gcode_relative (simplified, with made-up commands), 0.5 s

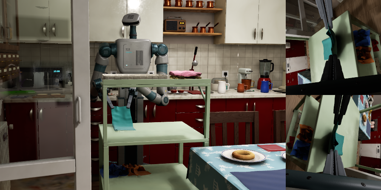R 439 -224 922, 66 36 -66, 70 0 71, 2. L 438 -104 922, 68 -31 -67, -70 -1 -71, 2. Base. Camera 2793 -467 1301, -97 20 -12, 20 98 1

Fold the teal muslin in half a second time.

T1 G91 G1 X10.5 Y0.3 Z41.1 A0.1 B16.4 C0.0 S0.0
T2 G91 G1 X11.2 Y-0.1 Z41.3 A-0.2 B16.2 C-0.5 S0.0
